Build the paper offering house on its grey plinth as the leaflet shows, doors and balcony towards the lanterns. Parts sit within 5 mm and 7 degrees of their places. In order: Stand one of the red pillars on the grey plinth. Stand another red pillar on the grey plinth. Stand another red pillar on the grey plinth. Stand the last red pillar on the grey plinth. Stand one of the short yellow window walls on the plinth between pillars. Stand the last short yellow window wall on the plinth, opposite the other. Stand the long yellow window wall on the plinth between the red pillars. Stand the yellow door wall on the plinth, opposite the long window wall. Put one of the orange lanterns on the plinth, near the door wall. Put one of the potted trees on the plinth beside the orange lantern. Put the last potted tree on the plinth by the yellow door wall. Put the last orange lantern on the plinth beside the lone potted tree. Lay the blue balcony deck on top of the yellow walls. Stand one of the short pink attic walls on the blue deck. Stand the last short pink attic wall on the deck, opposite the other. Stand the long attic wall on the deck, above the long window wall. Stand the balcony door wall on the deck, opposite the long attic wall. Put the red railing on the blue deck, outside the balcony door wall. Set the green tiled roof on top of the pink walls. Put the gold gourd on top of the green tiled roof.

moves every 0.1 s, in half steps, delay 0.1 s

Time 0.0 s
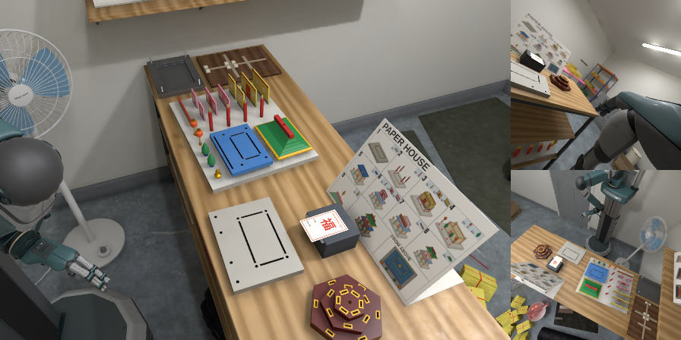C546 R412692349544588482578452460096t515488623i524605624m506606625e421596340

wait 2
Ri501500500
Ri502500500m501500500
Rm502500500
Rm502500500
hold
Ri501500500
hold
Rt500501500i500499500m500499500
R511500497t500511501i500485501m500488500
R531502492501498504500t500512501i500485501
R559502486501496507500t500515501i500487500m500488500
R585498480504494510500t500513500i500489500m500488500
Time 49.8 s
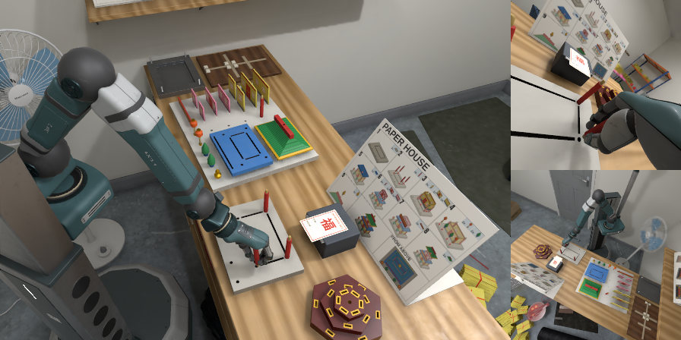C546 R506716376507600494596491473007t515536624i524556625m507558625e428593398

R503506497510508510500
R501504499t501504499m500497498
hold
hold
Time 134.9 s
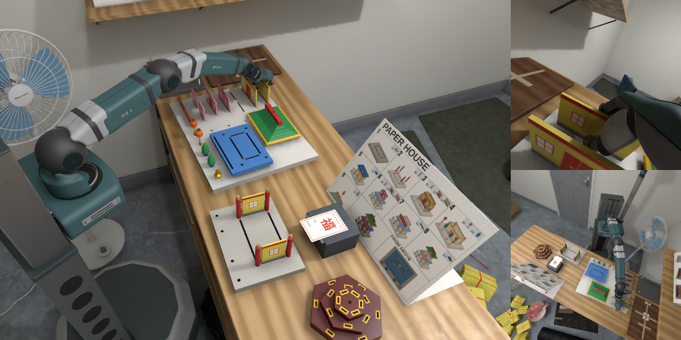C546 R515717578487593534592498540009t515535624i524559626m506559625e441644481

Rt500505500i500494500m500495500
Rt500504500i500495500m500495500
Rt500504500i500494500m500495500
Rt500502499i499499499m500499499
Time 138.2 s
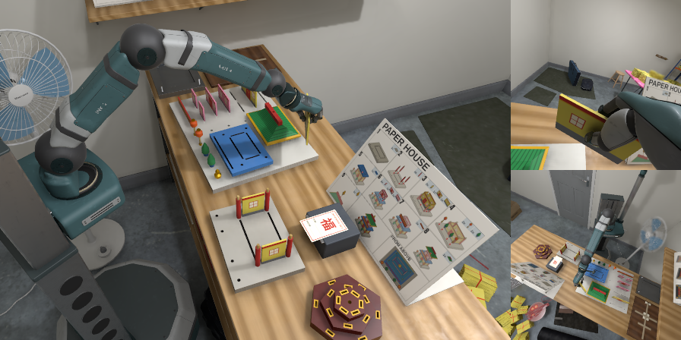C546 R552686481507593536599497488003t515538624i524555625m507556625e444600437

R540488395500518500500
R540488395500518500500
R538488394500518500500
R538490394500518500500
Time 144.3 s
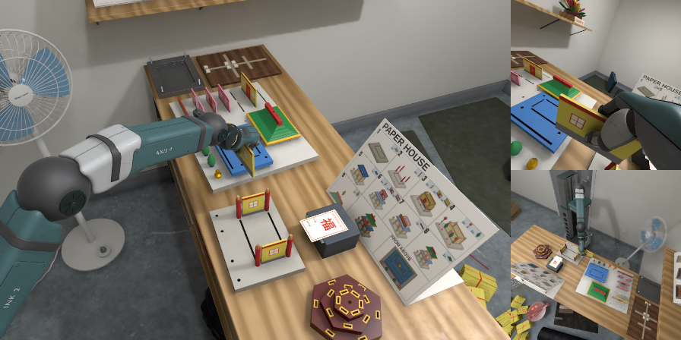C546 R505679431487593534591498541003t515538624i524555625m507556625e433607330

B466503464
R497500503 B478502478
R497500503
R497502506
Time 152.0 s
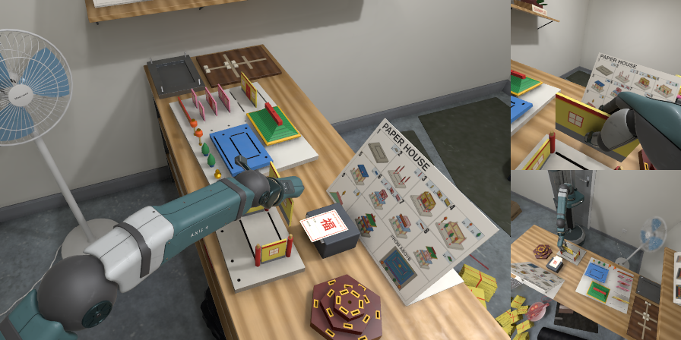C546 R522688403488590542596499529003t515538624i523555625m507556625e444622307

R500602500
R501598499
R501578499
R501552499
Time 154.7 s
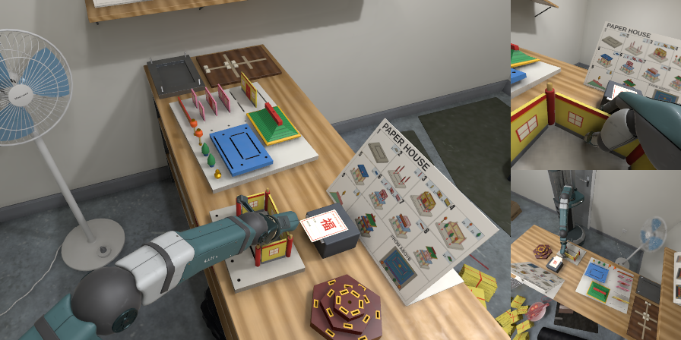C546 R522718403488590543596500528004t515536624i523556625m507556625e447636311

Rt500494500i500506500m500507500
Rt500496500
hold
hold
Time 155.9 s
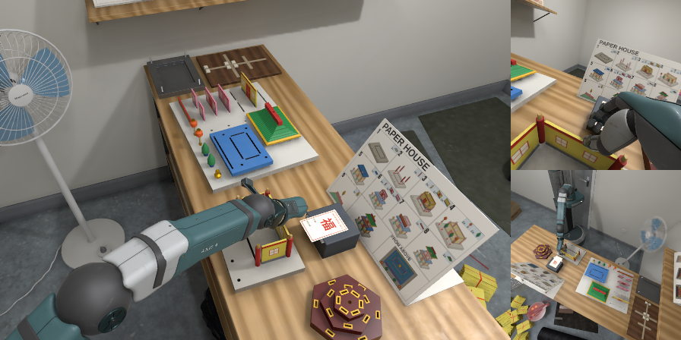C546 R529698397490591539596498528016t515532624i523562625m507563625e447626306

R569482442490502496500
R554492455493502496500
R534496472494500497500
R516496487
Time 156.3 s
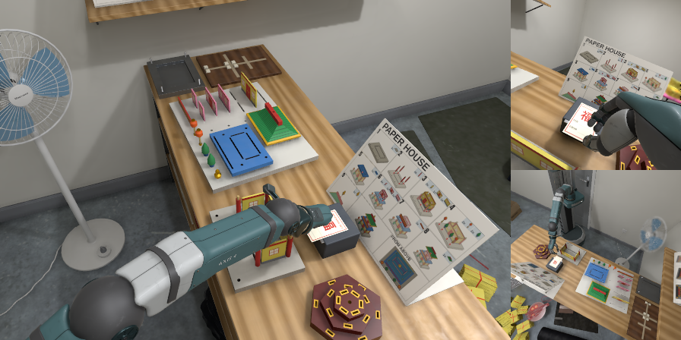C546 R541695387493594534596497528016t515532624i523562625m507563625e452629302

hold
hold
hold
B503500500
B509500501
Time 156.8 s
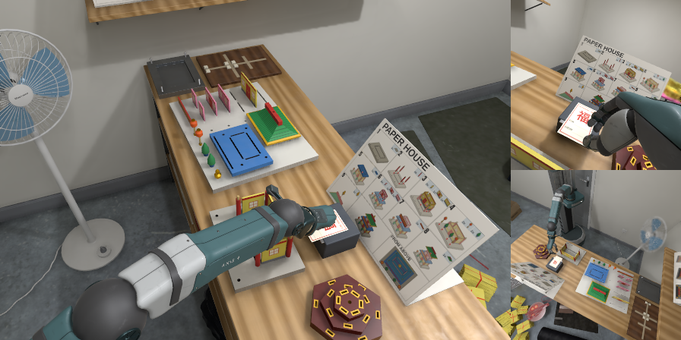C546 R542695387493594534596497528016t515532624i523562625m507563625e452629302

B516500502
B523500503
B530500504
B536500505
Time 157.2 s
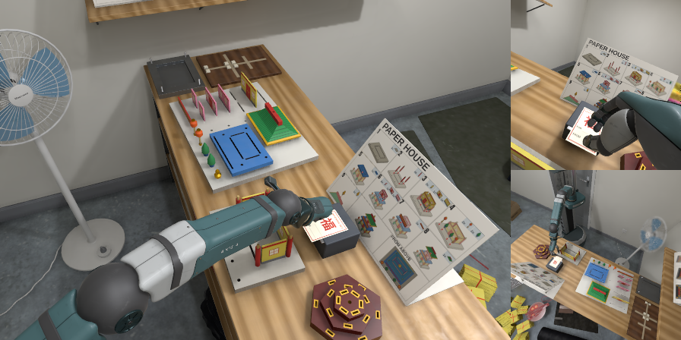C546 R540695397493594534596497528016t515532624i523562625m507563625e451629312

B541500506
B547500506
B552500507
B557501507
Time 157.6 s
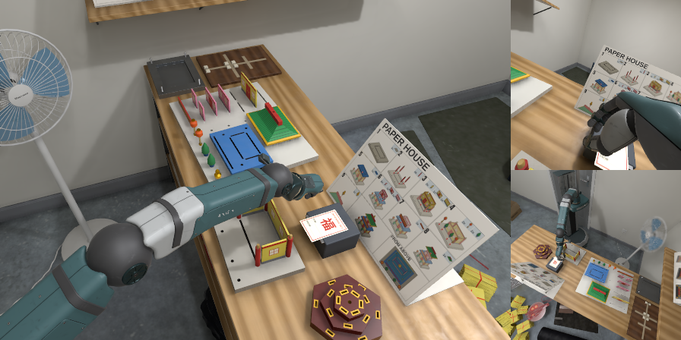C546 R537695419492594533595497530016t515532624i523562625m507563625e449629333

B561501508
B565500506
B567500506
B570501508
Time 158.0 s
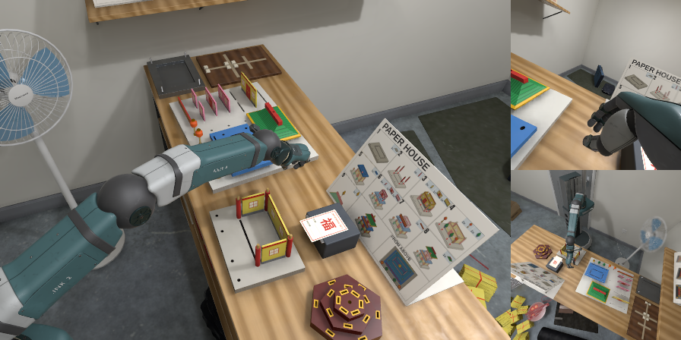C546 R532695449491594533595497532016t515532624i523562625m507563625e446629361

B572501509
R500500500 B574501507
B574501507
B574501508
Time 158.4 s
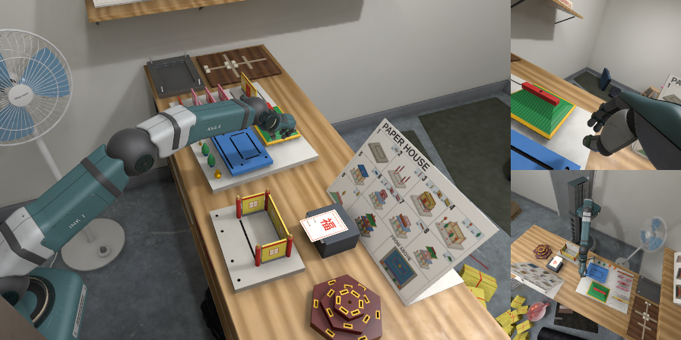C546 R524695484490594533594497535016t515532624i523562625m507563625e441629394

B573501507
B572500507
B571500507
B568501509
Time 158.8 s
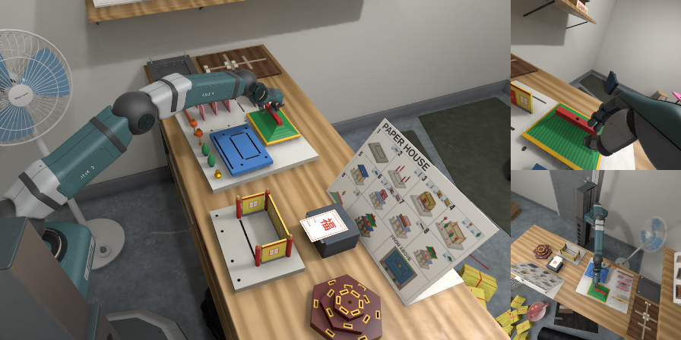C546 R517695518490594533593497536016t515532624i523562625m507563625e436629426

B564501509
B561500506
B557500504
B552500506
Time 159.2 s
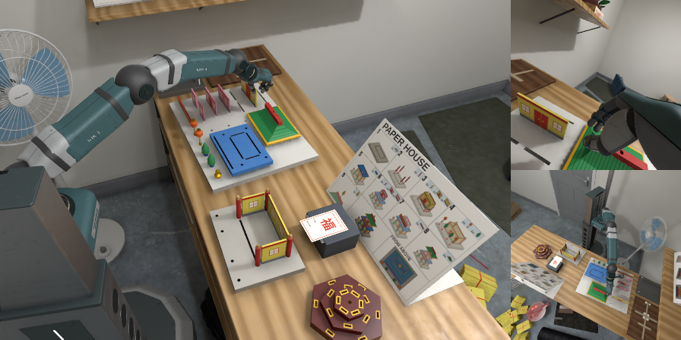C546 R510695547489594532592497538016t515532624i523562625m507563625e430629453

B547500506
B542500505
B536500505
B530500504
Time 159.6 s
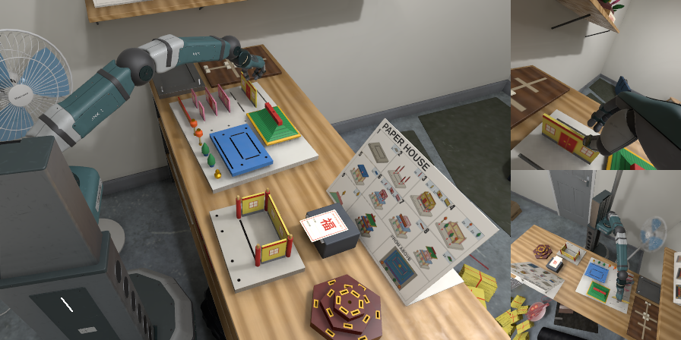C546 R504695568489594532592498540016t515532624i523562625m507563625e426629472

B523500503
B516500502
B509500501
hold
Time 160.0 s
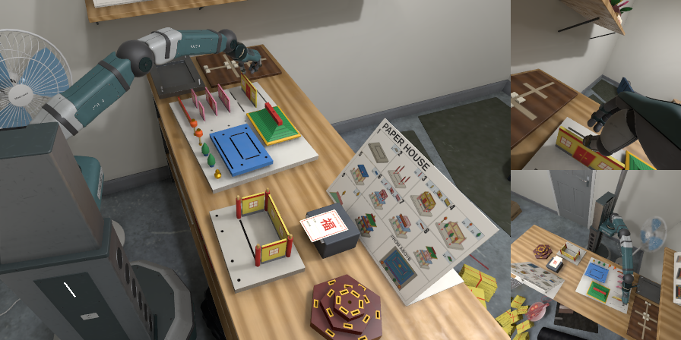C546 R501695576488594532591497541016t515532624i523562625m507563625e424629480

hold
R503510486
R507524476499500499500
R504548479
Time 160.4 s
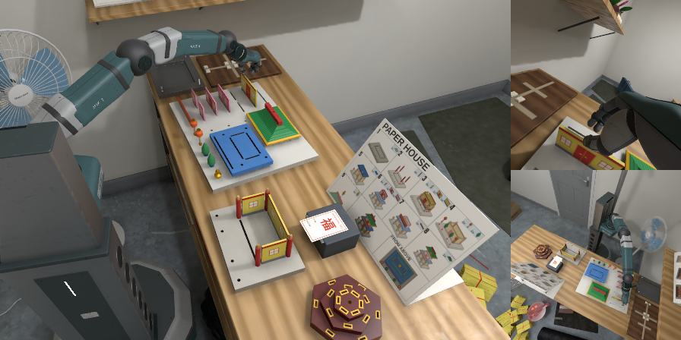C546 R502698573489594532591497540016t515532624i523562625m507563625e425628479

R501568490
R499576496
R499570499
R499552499500500500500
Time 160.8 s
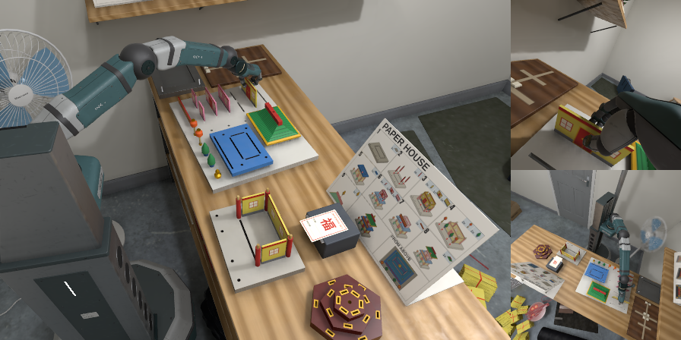C546 R502712572489594531591497540016t515532624i523562625m507563625e426634480

R500534500
R500518500
hold
hold
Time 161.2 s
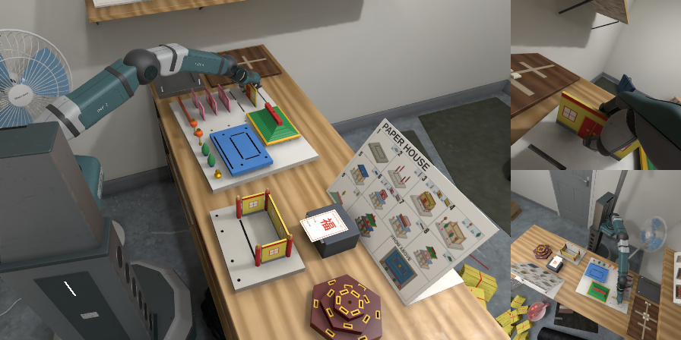C546 R502717572489594531591497540016t515532624i523562625m507563625e427637481

Rt500506500i500495500m500495500
hold
Ri500495500m500494500
Rt500505500i500495500m500494500
Rt500504500i500495500m500494500
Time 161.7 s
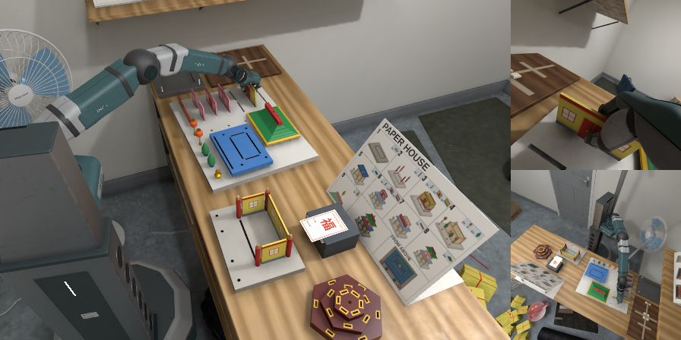C546 R502717572489594531591497540005t515537624i524557626m507557626e427636481

Rm500499500
Rt500502499i500499499m499499498
hold
Rm500498499
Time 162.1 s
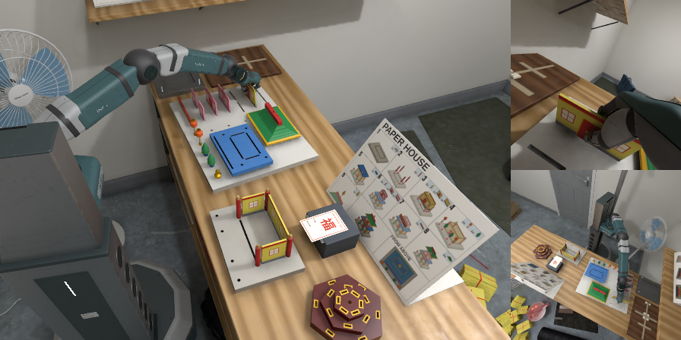C546 R502717572489594531591497540003t515538625i524555626m506556626e427636481

hold
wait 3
R497498500
hold
hold
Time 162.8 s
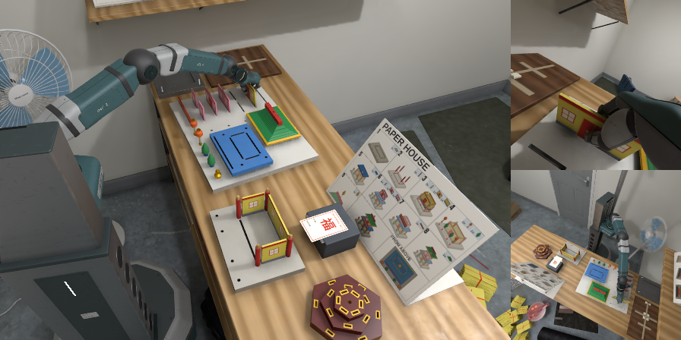C546 R502717572489594531591497540003t515538624i524556626m507556626e427636481

R501498501
R503494503
R501482501t501502499
R499468499
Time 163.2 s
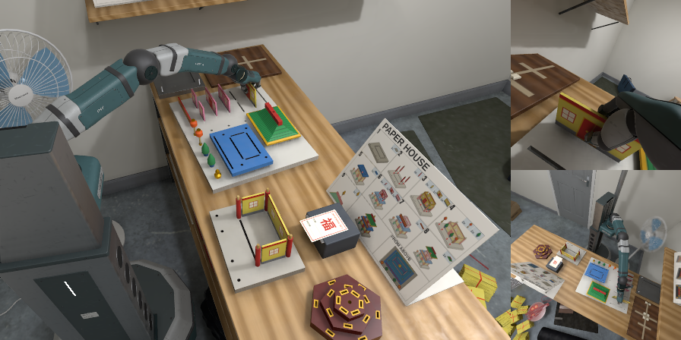C546 R502716572489594531591497540003t515538624i524556625m507556626e427636481

R494450494
R487438487
R475430474
R463428466
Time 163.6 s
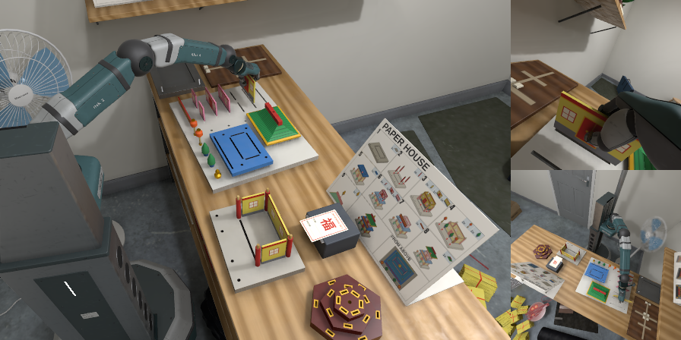C546 R499703569489594532591497540003t516538624i524556625m507555626e424624478

R465442467
R473462476
R486482489
hold
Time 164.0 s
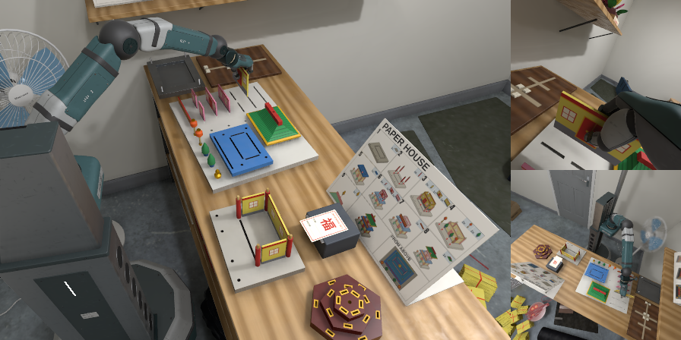C546 R494694564489594532591497540003t516538624i524556625m507555626e419612473

R500500500499500501500
hold
R500500500
hold
B496500500
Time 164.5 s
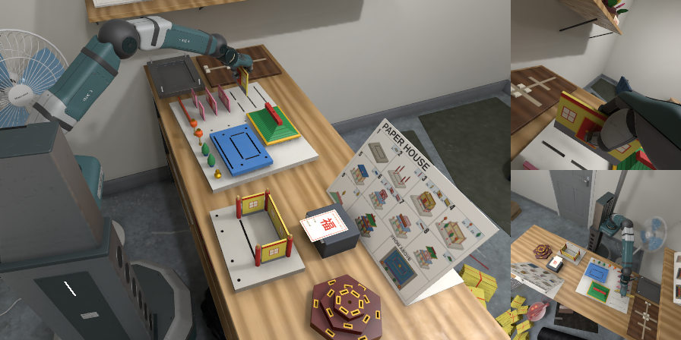C546 R494694564489594531591498540003t516538624i524556625m507555626e419612473

B489500499
B481500498
B472500496
B464500495
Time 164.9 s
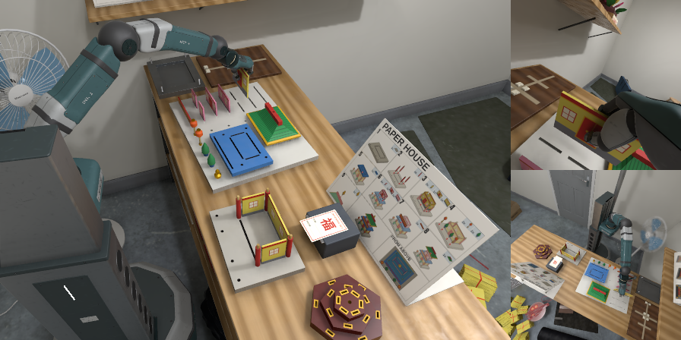C546 R495694558489594531592498540003t516538624i524556625m507555626e421612466

B457500494
B451500493
B445500492
B440501492
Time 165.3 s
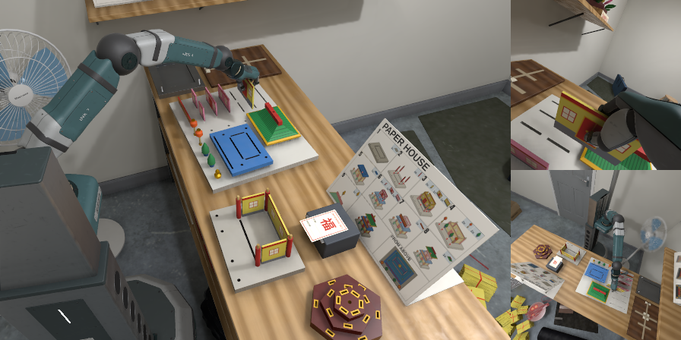C546 R501694537489594531592498539003t516538624i524556625m507555626e425612444

B436501491
B432501493
B430500493
B429501492
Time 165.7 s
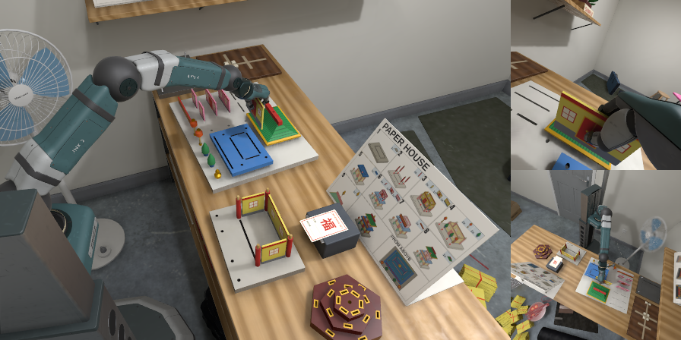C546 R509694506490594532593498536003t516538624i524556625m507555626e431612415

B428501490
B428501491
B430500493
B433500492
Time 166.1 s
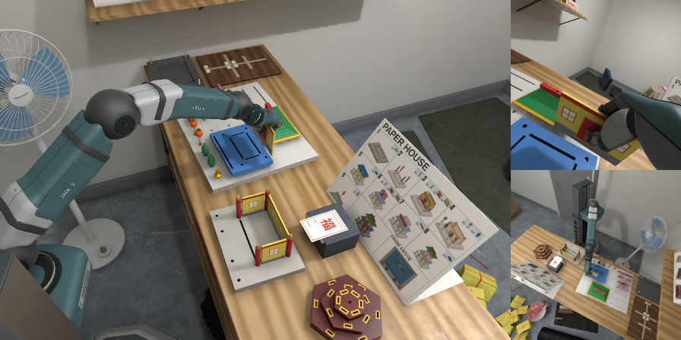C546 R517694472491594532594498534003t516538624i524556625m507555626e436612383

B436501492
B440501491
B445500494
B451500495
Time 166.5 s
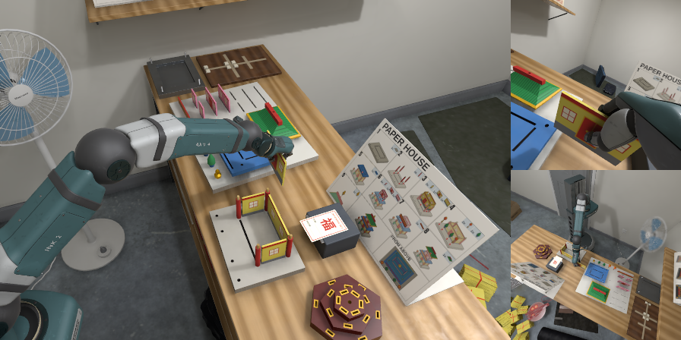C546 R523694441492594532595498531003t516538624i524556625m507555626e440612356

B458500494
B465500495
B473500497
B481500497
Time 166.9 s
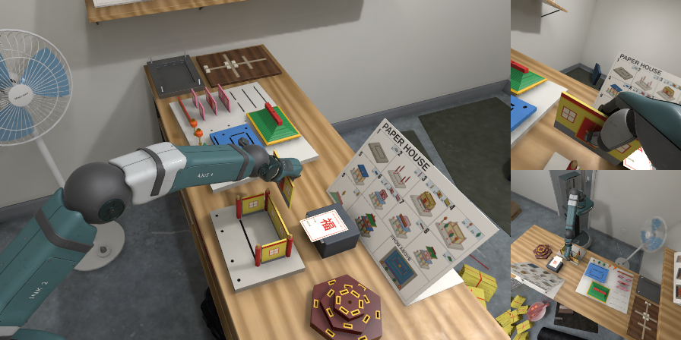C546 R526694423492594532595498530003t516538624i524556625m507555626e442612340

B489500498
hold
hold
hold
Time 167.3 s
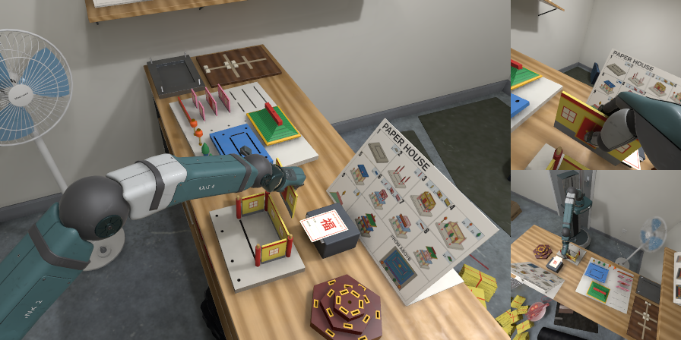C546 R527694418492594532596498530003t516538624i524556625m507555626e442612337

hold
hold
hold
R499480499
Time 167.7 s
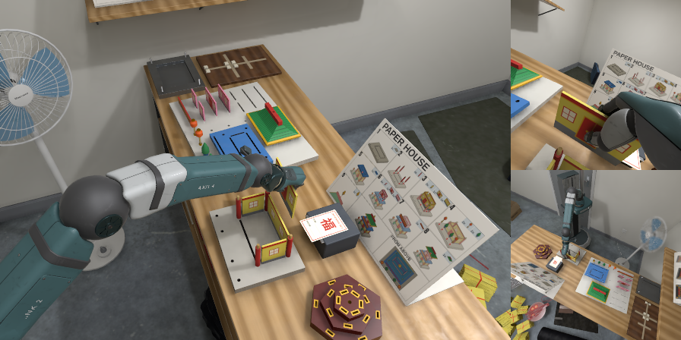C546 R527694418492594532595498530003t516538624i524556625m507555626e442612337

R493460493
R470446476
R449448457499498499500
R432462443500498497500t500501500
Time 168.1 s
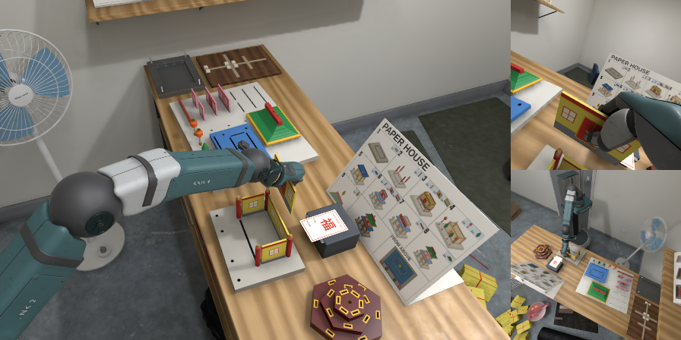C546 R523686415493594532595497530003t516538624i524556625m507555626e437602332

R422486433500498497500
R418508432
R422526436499498499500
R445558456
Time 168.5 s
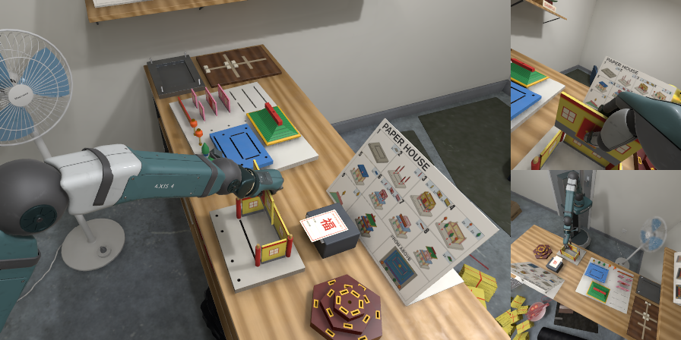C546 R507684401495594533595495531003t515537624i524556625m507555626e426589322

R469588474
R487602490
R496600499
R497580500
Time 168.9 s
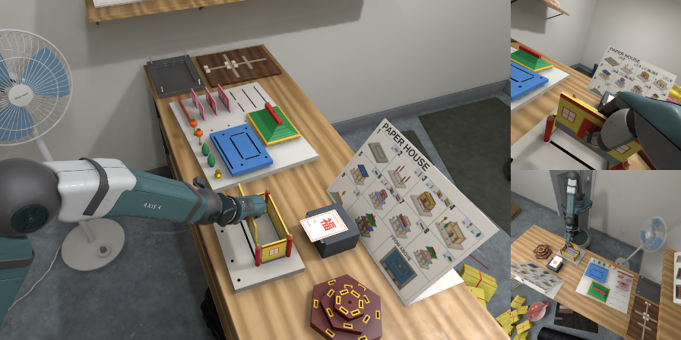C546 R501702396495594532595495531003t515537625i524556625m507555626e431595327

R500556500
R499528499
hold
hold
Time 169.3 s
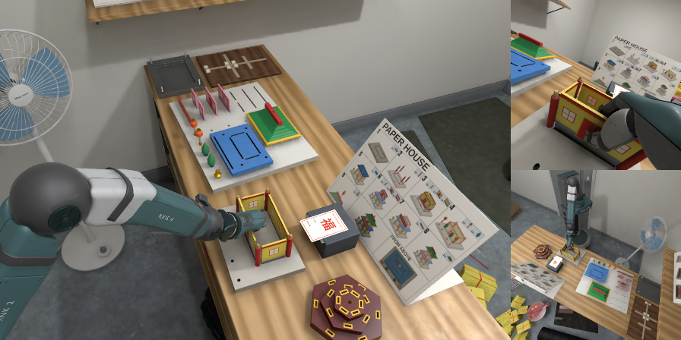C546 R501712396494594532595495532003t515537625i524556625m507555626e434598330

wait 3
R501500499
hold
R501500499
hold
hold
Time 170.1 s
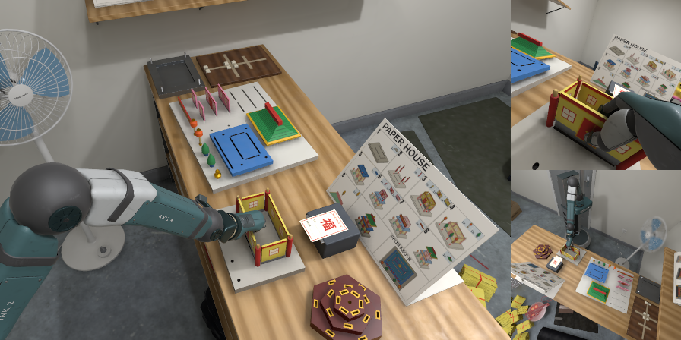C546 R501712396494594532595495531003t515537625i524556625m507555626e434598329

R501498501499498501500
R501498504494498503500
R501498504494498503500
R501498504494498503500
R500500503
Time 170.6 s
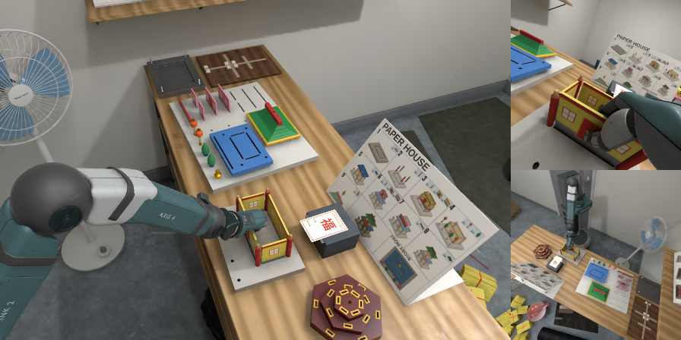C546 R501712396492595529594497533003t515537625i524556625m507555626e434599330

R499504501499500501500
R500510500
R500512500
R500508500
